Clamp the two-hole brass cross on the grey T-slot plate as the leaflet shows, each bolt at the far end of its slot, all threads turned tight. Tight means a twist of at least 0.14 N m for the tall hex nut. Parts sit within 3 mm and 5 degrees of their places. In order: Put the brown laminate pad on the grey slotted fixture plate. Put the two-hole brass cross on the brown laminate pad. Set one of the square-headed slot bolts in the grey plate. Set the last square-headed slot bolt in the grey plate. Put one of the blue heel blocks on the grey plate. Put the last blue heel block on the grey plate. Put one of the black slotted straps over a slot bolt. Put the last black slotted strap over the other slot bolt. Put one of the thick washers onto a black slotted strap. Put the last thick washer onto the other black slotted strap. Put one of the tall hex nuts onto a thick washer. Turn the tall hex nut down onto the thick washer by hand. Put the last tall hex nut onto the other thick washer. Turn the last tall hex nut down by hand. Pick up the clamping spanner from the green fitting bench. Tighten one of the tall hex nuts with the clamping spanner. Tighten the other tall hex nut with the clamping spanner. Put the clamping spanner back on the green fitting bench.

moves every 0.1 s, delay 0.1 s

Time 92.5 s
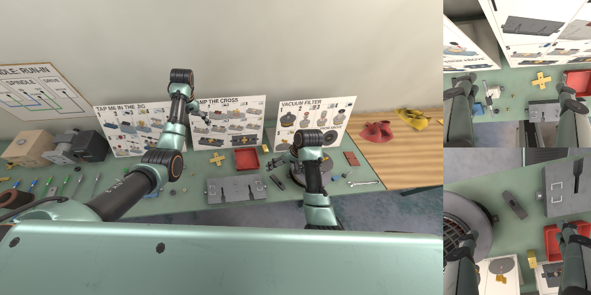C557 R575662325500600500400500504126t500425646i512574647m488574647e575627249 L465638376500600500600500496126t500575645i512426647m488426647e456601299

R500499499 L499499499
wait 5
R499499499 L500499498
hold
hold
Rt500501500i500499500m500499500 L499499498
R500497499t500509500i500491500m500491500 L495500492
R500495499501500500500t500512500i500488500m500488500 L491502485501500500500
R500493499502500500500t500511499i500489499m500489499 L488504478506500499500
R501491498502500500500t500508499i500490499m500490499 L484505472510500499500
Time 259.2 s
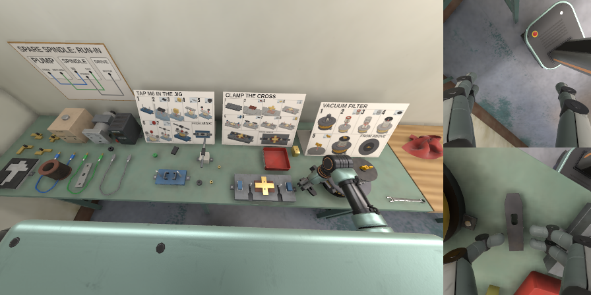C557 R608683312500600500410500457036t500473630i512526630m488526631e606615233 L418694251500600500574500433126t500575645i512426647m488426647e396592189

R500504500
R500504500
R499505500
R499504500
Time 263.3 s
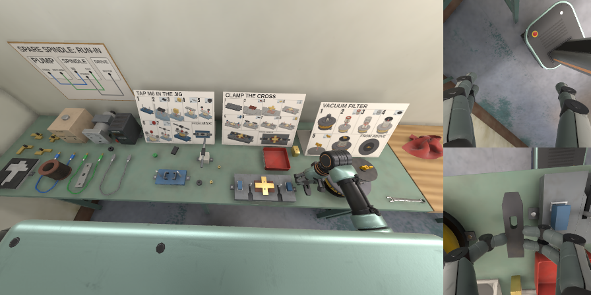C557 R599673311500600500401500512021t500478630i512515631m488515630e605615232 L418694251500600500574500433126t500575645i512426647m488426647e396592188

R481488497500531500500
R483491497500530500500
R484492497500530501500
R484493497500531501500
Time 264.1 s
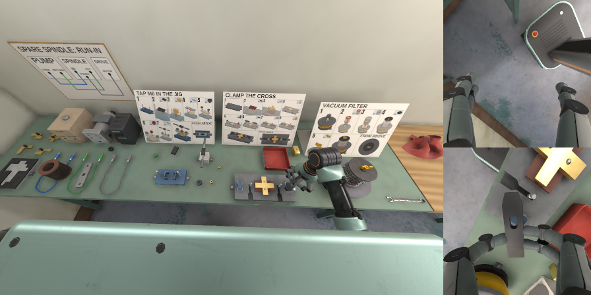C557 R585667309500600500450500587021t500478630i512515631m488515630e594621232 L418694251500600500574500433126t500575645i512426647m488426647e396592189

R484496497500530500500
R486497497500526500500
R489498498500521500500
R492499499500515500500
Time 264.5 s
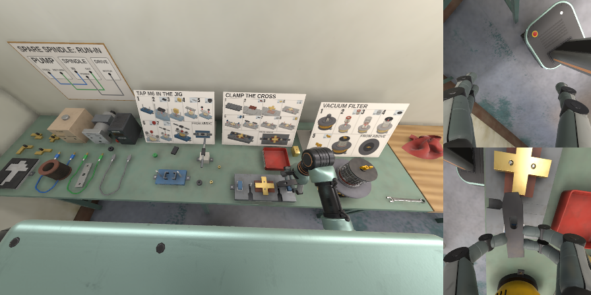C557 R578666308500600500490500600021t500478630i512515631m488515630e586625231 L418694251500600500574500433126t500575645i512426647m488426647e396592188

R495501499500510500500
R498504499
R499507499
hold
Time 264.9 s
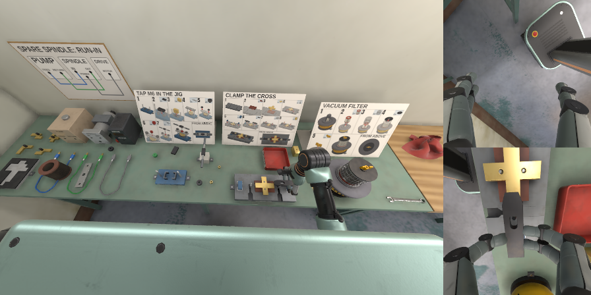C557 R576667308500600500503500600021t500478630i512515631m488515630e582626231 L418694251500600500574500433126t500575645i512426647m488426647e396592188

hold
hold
Rm500491495
hold
hold
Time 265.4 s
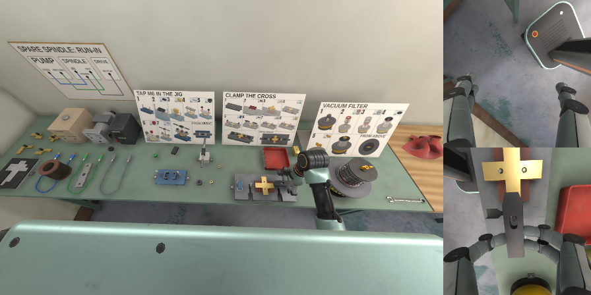C557 R576668308500600500503500600021t500478630i512515631m488515630e582626231 L418694251500600500574500433126t500575645i512426647m488426647e396592188

hold
hold
R500500500
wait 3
R500499499500501500500
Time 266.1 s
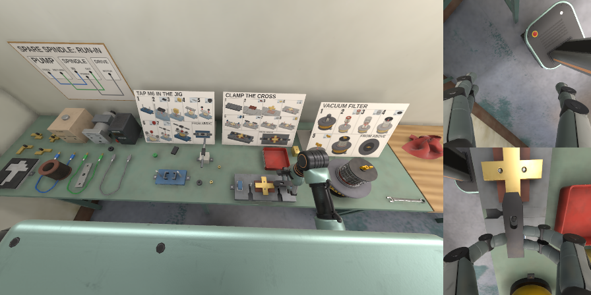C557 R576668308500600500503500600021t500478630i512515631m488515630e581626231 L418694251500600500574500433126t500575645i512426647m488426647e396592188

R500501499501502500500
R500503500
R500504500
R500504500
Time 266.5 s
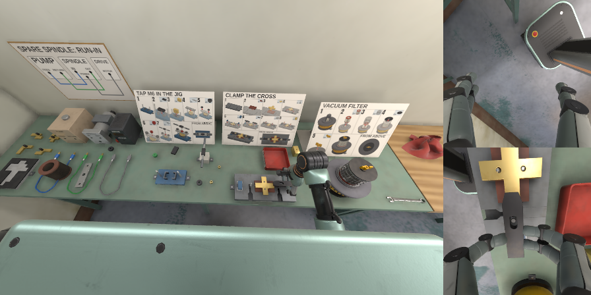C557 R576670308500600501504499600021t500478630i512515631m488515630e581626230 L418694251500600500574500433126t500575645i512426647m488426647e396592189

R500504499
R500504499
R500503500
R500503500
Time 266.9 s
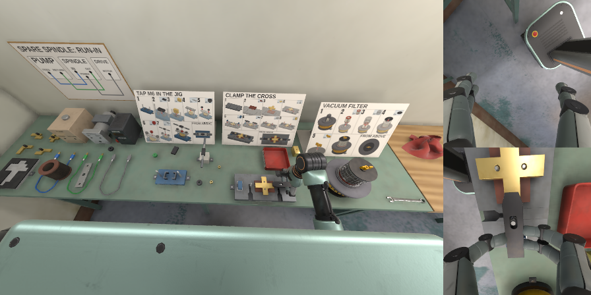C557 R576672308500600500504500600021t500478630i512515631m488515630e580627230 L418694251500600500574500433126t500575645i512426647m488426647e396592188

R500503500
R501504499
R501504499
R500503500
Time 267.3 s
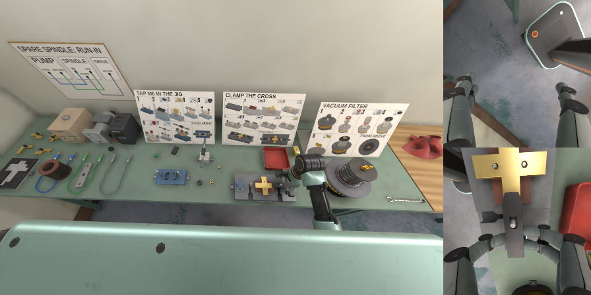C557 R576674308500600501504499600021t500478630i512515631m488515630e580627229 L418694251500600500574500433126t500575645i512426647m488426647e396592188

R500502500
R500502500
R500502499
R500501499
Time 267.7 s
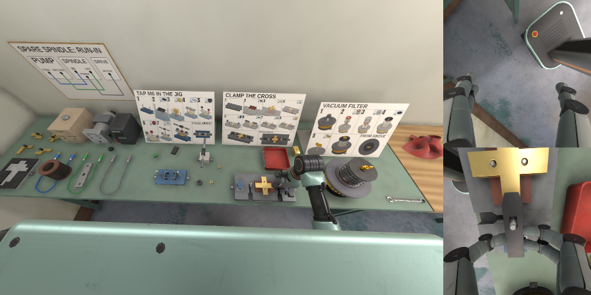C557 R576676308500600501504499600021t500478630i512515631m488515630e579627229 L418694251500600500574500433126t500575645i512426647m488426647e396592189

hold
R500499500
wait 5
Rt500510496i500492496m500492496
R500500499t500504498i500496498m500496498
Rt500499500i500501500m500501500
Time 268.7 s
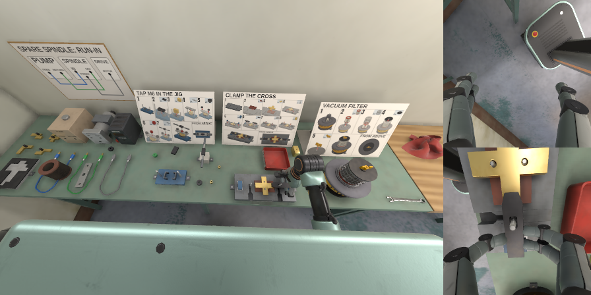C557 R576676308500600501504499600021t500477630i512515631m488515630e579627229 L418694251500600500574500433126t500575645i512426647m488426647e396592189

Rt500498500i500502500m500501500
Rt500497500i500503500m500503500
Rt500496500i500504500m500504500
Rt500494500i500509500m500510500
Rt500498500m500508500
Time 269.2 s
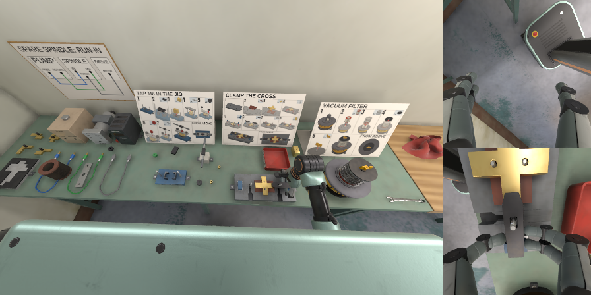C557 R576676308500600501504499600028t500474630i512519631m488518630e579627229 L418694251500600500574500433126t500575645i512426647m488426647e396592189

Rm500505500
Rt500502500
hold
hold
hold
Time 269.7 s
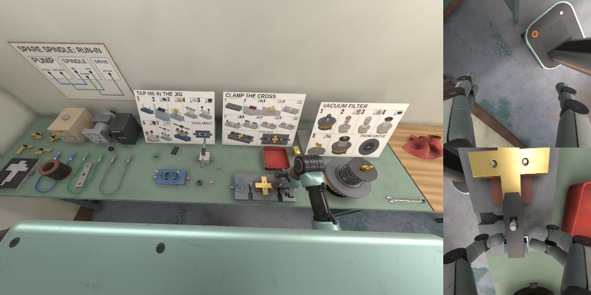C557 R576676308500600501504499600036t500473630i512526631m488526631e579627229 L418694251500600500574500433126t500575645i512426647m488426647e396592189

R500495500
R500490500
R503483500
R506477501499501500500
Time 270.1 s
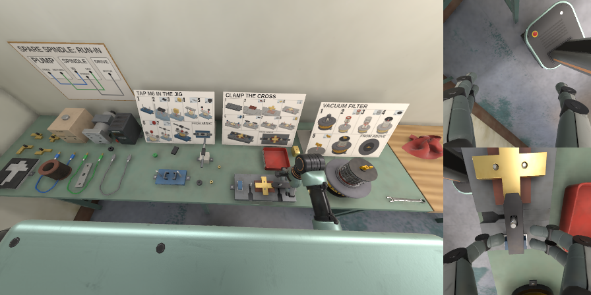C557 R576673308500600501504499600036t500473630i512526631m488526631e580627229 L418694251500600500574500433126t500575645i512426647m488426647e396592189

R509478502499508500500
R514484503500517500500
R520486504500524501500
R526484506500528501500
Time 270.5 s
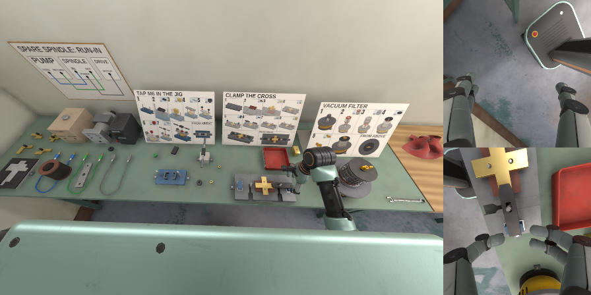C557 R581664309500600500522500598036t500473630i512526631m488526631e588624232 L418694251500600500574500433126t500575645i512426647m488426647e396592188

R529482506500530500500
R529481506500531500500
R529481506500531500500
R529481506500530500500
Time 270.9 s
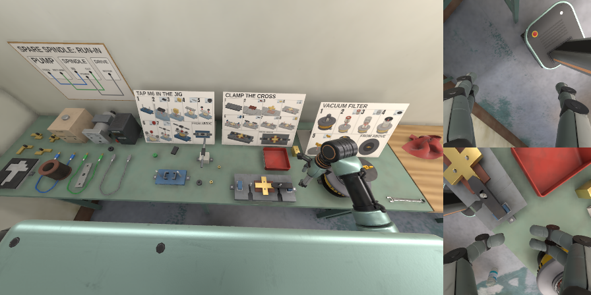C557 R593657312500600500563500578036t500473630i512526631m488526631e606615235 L418694251500600500574500433126t500575645i512426647m488426647e396592188

R529481506500531500500
R529481506500531500500
R529481506500531500500
R528481506500530500500
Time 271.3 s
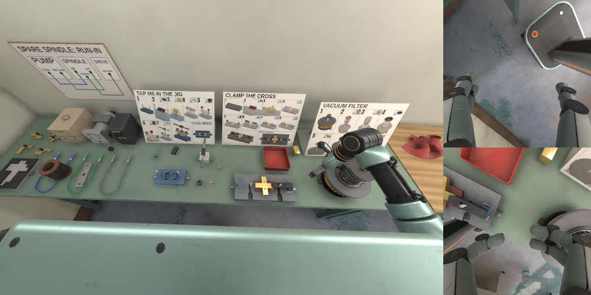C557 R607648315500600500591500541036t500473630i512526631m488526631e621601237 L418694251500600500574500433126t500575645i512426647m488426647e396592189

R528481506500530500500
R528481506501530500500
R525483505501530500500
R521486504500531500500
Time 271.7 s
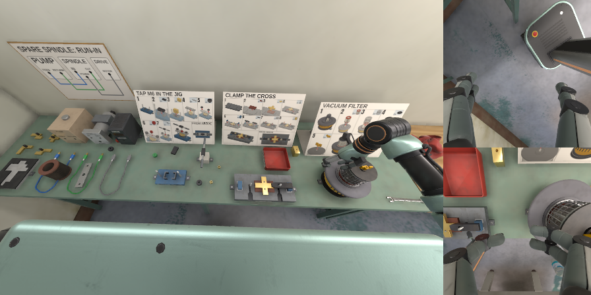C557 R619640318500600500600500495036t500473630i512526631m488526631e630587239 L417694251500600500574500433126t500575645i512426647m488426647e396592188

R524484505500530500500
R531480507500528500500
R532482507500527500500
R530487506500528499500
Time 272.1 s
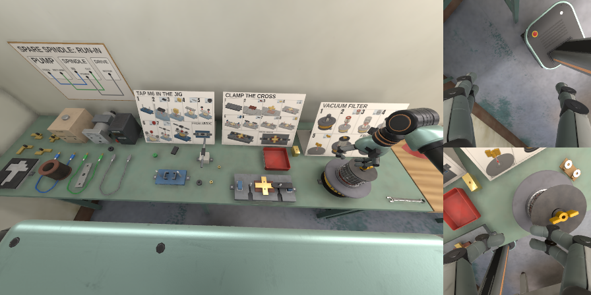C557 R631633320499600500588501453036t500473630i512526631m488526631e634578240 L418694251500600500574500433126t500575645i512426647m488426647e396592188

R525491505500526499500
R519495504500521500500
R513496502500515500500
R508497501500510499500
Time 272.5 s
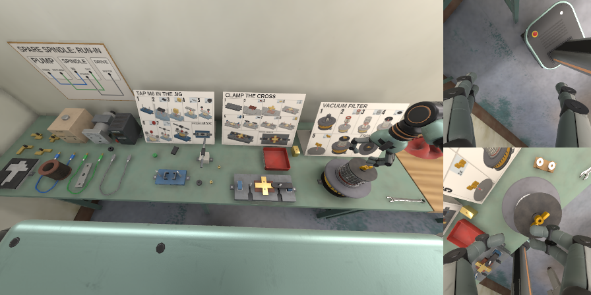C557 R642630322499600500565501424036t500473630i512526631m488526631e634577243 L417694251500600500574500433126t500575645i512426647m488426647e396592188

R504498500500505499500
hold
hold
R499499500500500500500
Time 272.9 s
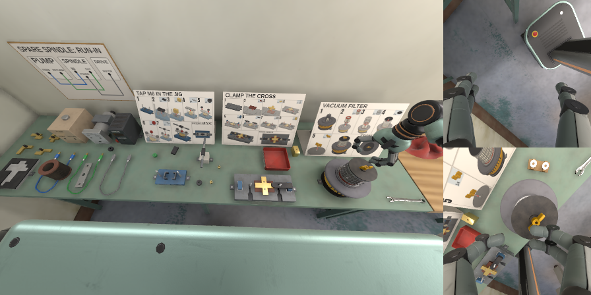C557 R643630323500600500560500420036t500473630i512526631m488526631e634578244 L417694251500600500574500433126t500575645i512426647m488426647e396592188

hold
B500499500
B500495500
B500489500
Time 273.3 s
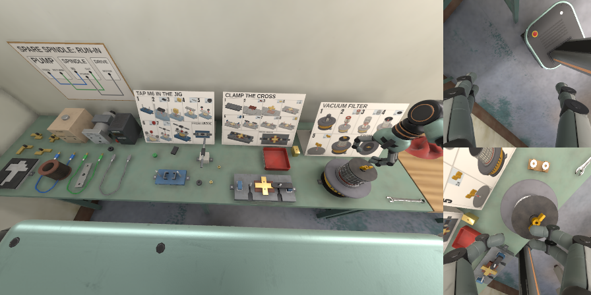C557 R643629323500600500560500420036t500473630i512526631m488526631e634578244 L418694251500600500574500433126t500575645i512426647m488426647e396592188

B500481500
B500474500
B500466500
B500460500
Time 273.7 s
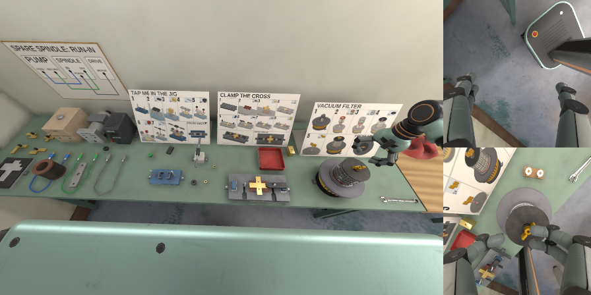C557 R644629323500600500560500420036t500473630i512526631m488526631e633578244 L418694251500600500574500433126t500575645i512426647m488426647e395592189

B500454500
B500450500
B500445500
R500499499 B500440500
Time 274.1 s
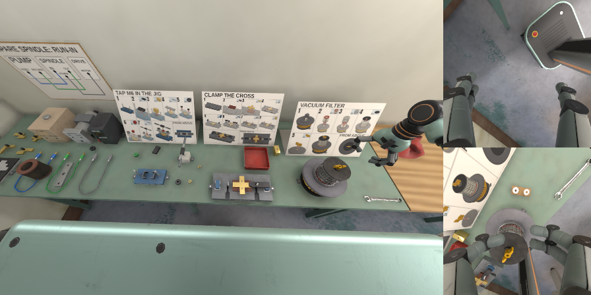C557 R643629323500600500560500420036t500473630i512526631m488526631e631578244 L418694251500600500574500433126t500575645i512426647m488426647e393592189

B500436500
B500433500
B501433500
B501429500
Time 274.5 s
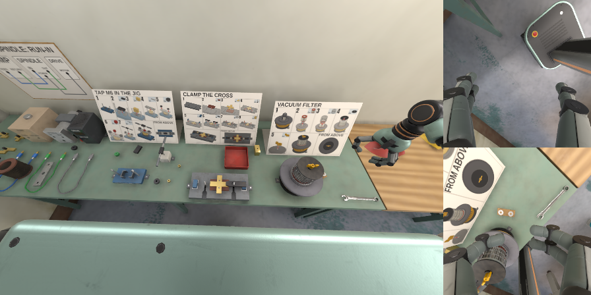C557 R643630323500600500560500420036t500473630i512526631m488526631e630578244 L417694251500600500574500433126t500575645i512426647m488426647e392592189

B500429500
B500430500
B500430500
B500433500
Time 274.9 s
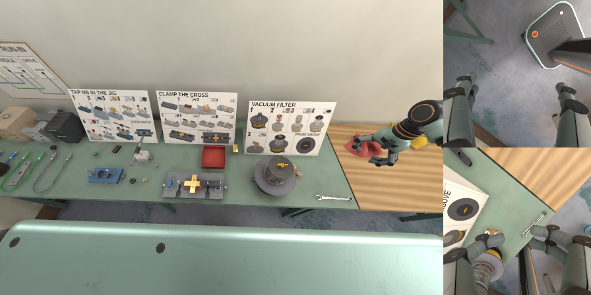C557 R643630323500600500560500420036t500473630i512526631m488526631e630578244 L417694251500600500574500433126t500575645i512426647m488426647e392592189

B500434500
B500436500
B500442500
B500445500
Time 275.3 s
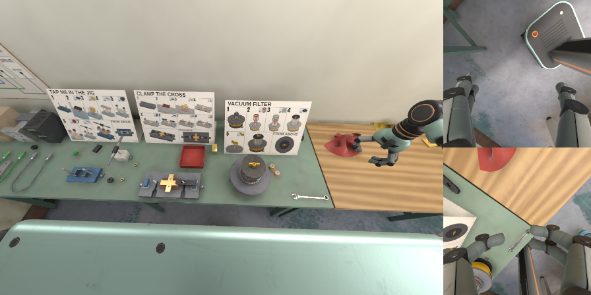C557 R643630323500600500560500420036t500473630i512526631m488526631e630578244 L417694251500600500574500433126t500575645i512426647m488426647e392592189

B500449500
B500456500
B500463500
B500468500
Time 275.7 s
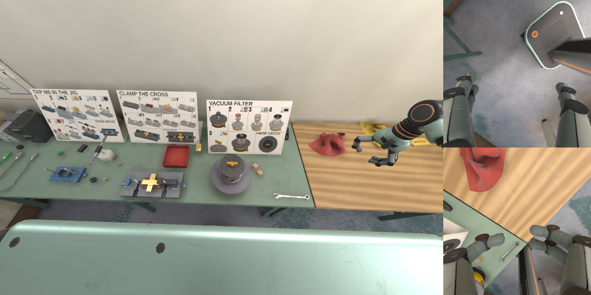C557 R643630323499600500560500420036t500473630i512526631m488526631e630578244 L417694251500600500574500433126t500575645i512426647m488426647e392592189

B500474500
B500482500
B500489500
B500495501
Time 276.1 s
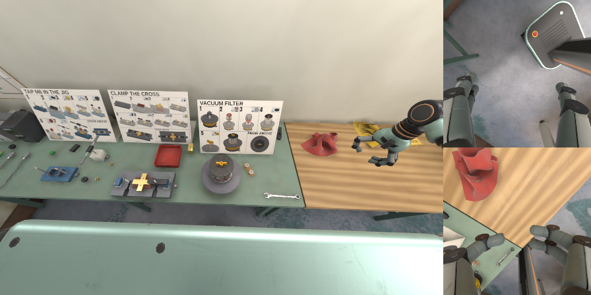C557 R643630323500600500560500420036t500473630i512526631m488526631e632578244 L417694251500600500574500433126t500575645i512426647m488426647e394592189

B499496508
B497491519
B494484531
B492477542
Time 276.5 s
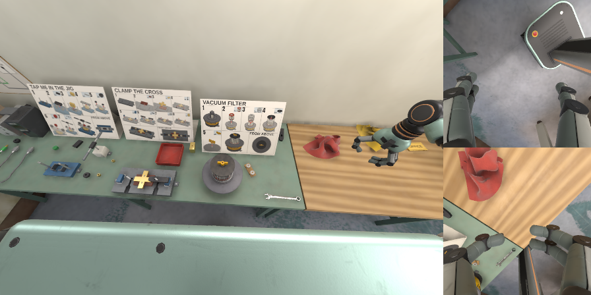C557 R644629323500600500560500420036t500473630i512526631m488526631e635578243 L418694251500600500574500433126t500575645i512426647m488426647e396592190

B491471552
B490467559
B489464567
B489461573
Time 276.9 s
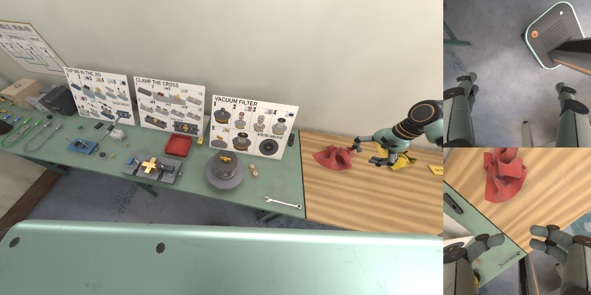C557 R643630323500600500560500420036t500473630i512526631m488526631e632578242 L417694251500600500574500433126t500575645i512426647m488426647e393592192

B489459576
B489459575
B489460574
B489463569
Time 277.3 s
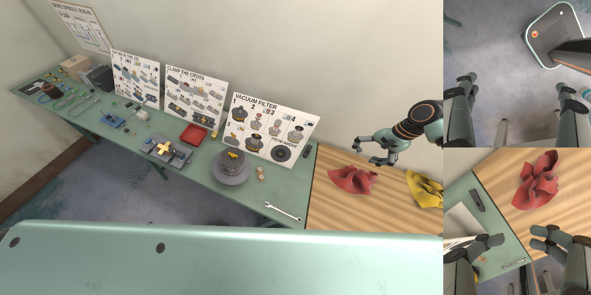C557 R643629323500600500560500420036t500473630i512526631m488526631e632578242 L418694251500600500574500433126t500575645i512426647m488426647e393592192

B490466564
B491469557
B492474548
B493481537
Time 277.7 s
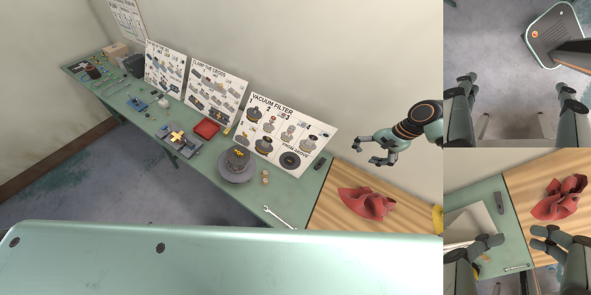C557 R643630323500600500560500420036t500473630i512526631m488526631e632578243 L417694251500600500574500433126t500575645i512426647m488426647e393592191

B496487526
B498493515
hold
hold
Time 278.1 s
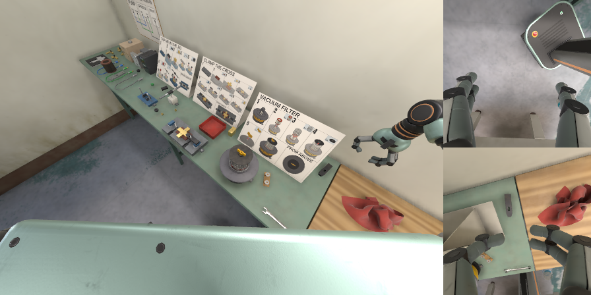C557 R643630323500600500560500420036t500473630i512526631m488526631e633578245 L417694251500600500574500433126t500575645i512426647m488426647e395592189

hold
hold
hold
R501507500
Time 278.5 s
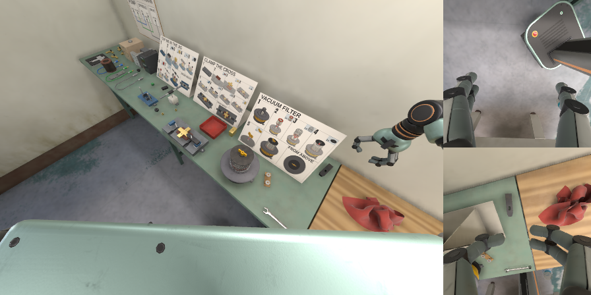C557 R643629323500600500560500420036t500473630i512526631m488526631e634578244 L418694251500600500574500433126t500575645i512426647m488426647e396592188

R500515501
R499524503
R500534504
R501542505
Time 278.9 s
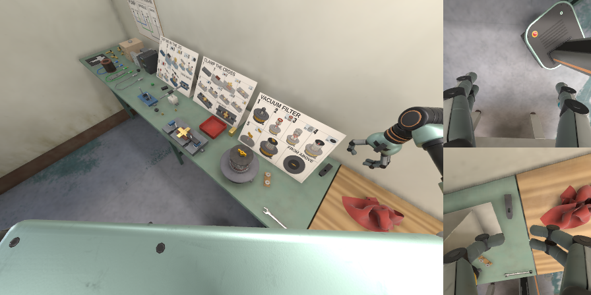C557 R644638324500600500560500420036t500473630i512526631m488526631e631583245 L417694251500600500574500433126t500575645i512426647m488426647e396592189

R501547505
R500548506
R499545506
R498540507
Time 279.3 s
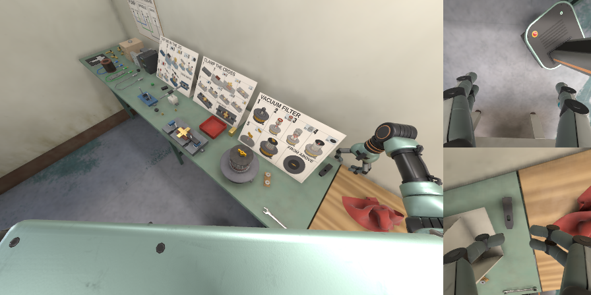C557 R644659326499600500560500420036t500473630i512526631m488526631e622596250 L417694251500600500574500433126t500575645i512426647m488426647e396592188

R496535507
R495531508
R495528509
R496521506
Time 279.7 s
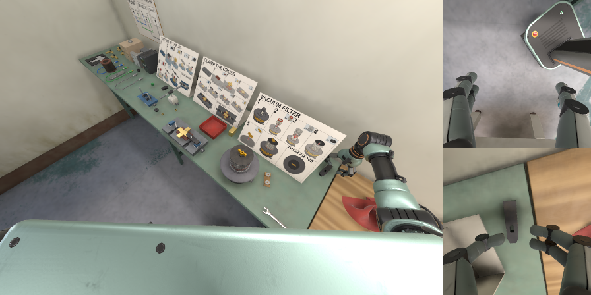C557 R643675330499600500560500420036t500473630i512526631m488526631e614604256 L418694251500600500574500433126t500575645i512426647m488426647e396592188

R498514503
R499510501
R499507500
R500504499
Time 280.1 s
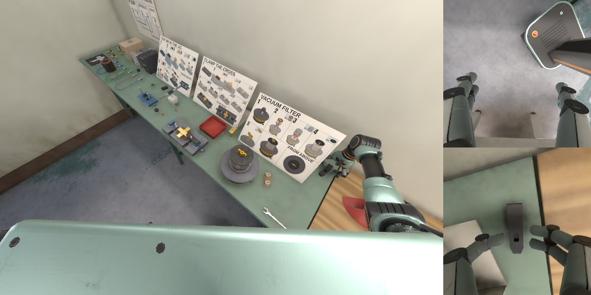C557 R642681331500600500560500420036t500473630i512526631m488526631e610606261 L418694251500600500574500433126t500575645i512426647m488426647e396592188

hold
R499499499500499500500
hold
hold
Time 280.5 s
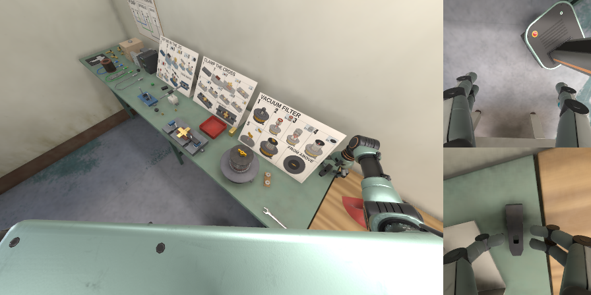C557 R642682332500600500561500421036t500473630i512526631m488526631e609607261 L418694251500600500574500433126t500575645i512426647m488426647e396592188

hold
hold
hold
R499498499
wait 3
R499499500
R498499500500501500500
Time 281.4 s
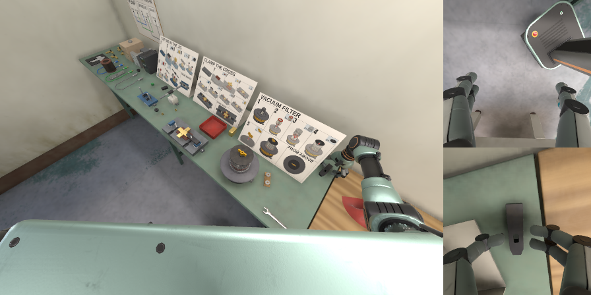C557 R642682331500600500561500421036t500473630i512526631m488526631e609607261 L418694251500600500574500433126t500575645i512426647m488426647e396592188

hold
hold
R499501499
R499503499
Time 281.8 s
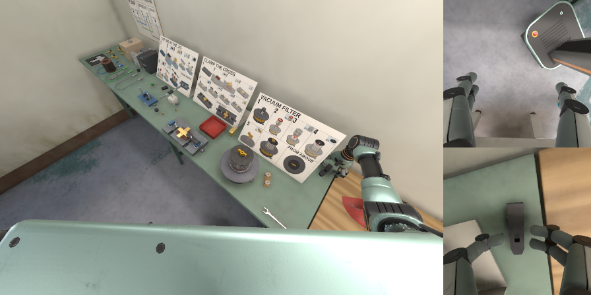C557 R641682332500600500560500420036t500473630i512526631m488526631e609607261 L418694251500600500574500433126t500575645i512426647m488426647e396592188

R499503500
R499503500
R500504499
R500504499501500499500
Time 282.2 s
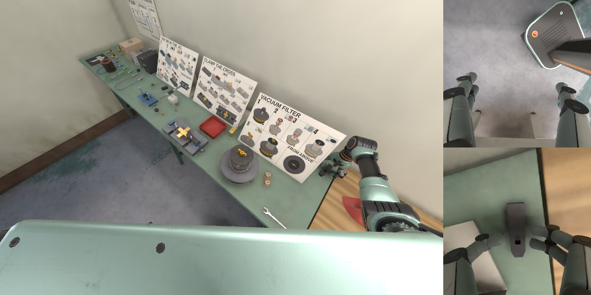C557 R641684332500600500560500420036t500473630i512526631m488526631e608607262 L418694251500600500574500433126t500575645i512426647m488426647e396592188

R500504500
R500504499
R500503499
R500503499
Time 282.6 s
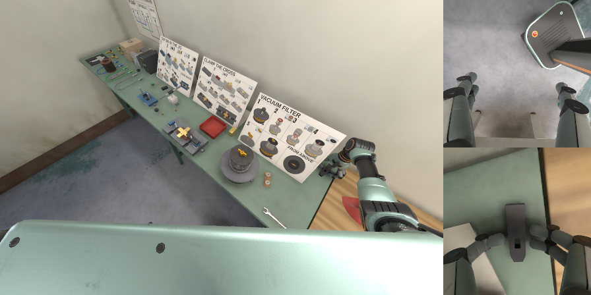C557 R641686332500600500560500420036t500473630i512526631m488526631e608608262 L418694251500600500574500433126t500575645i512426647m488426647e396592188

R499503500
R499502500
R500499499
hold
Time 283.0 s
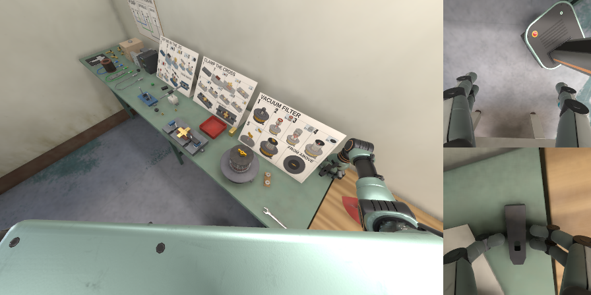C557 R641687332501600501560500420036t500473630i512526631m488526630e607608263 L418694251500600500574500433126t500575645i512426647m488426647e396592189

hold
R499499500
Ri500499500
hold
Rt500505500i500495500m500495500
Ri500495500
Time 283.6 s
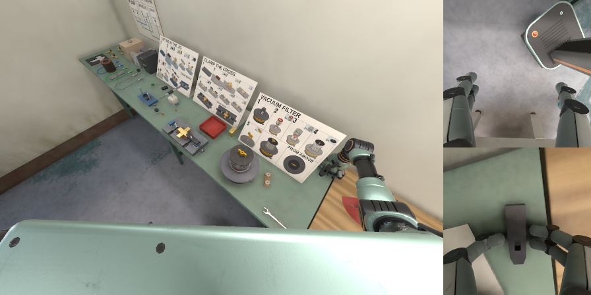C557 R641687332500600500560500420036t500473630i512526631m488526630e607608263 L418694251500600500574500433126t500575645i512426647m488426647e396592188

Ri500495500m500495500
Rt500502500i500495500m500495500
Rt500502500i500495500m500495500
Rt500503500i500495500m500495500
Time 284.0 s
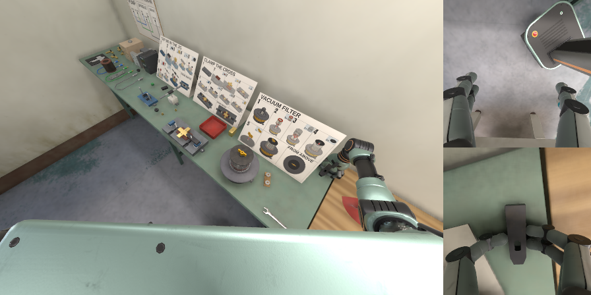C557 R641687332500600500560500420025t500478630i512520631m488520631e607608263 L418694251500600500574500433126t500575645i512426647m488426647e396592188

Rt500499500i500499500m500500499
Rt500503497i500497498m500497498
Rt500507496i500494497m500494497
Rt500510495i500493496m500493497
Rt500509496
Rt500510496i500491497m500492497
